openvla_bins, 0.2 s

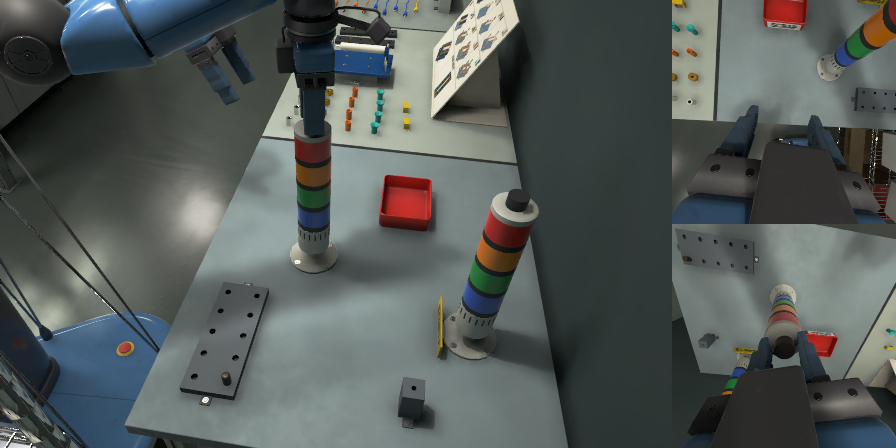R -35 -155 722, -2 72 69, -16 -68 71, 37. L -176 -249 893, 44 73 52, -26 66 -70, 68. Base. Camera 1503, 2 -72 -69

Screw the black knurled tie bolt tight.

128 128 128 128 128 128 4 128 128 128 128 128 128 183 128 128 128
